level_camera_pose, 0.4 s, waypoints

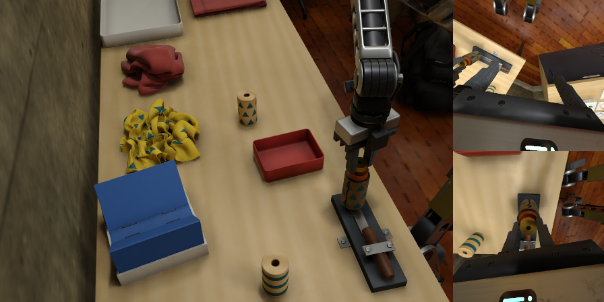R 216 693 640, 0 100 0, 91 0 42, 30. L 450 493 457, 0 100 0, 47 0 -88, 110. Base. Camera 846, -5 71 71, 100 7 0
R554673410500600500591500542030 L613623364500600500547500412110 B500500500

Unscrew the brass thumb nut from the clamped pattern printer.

R554673410500600500580500560000
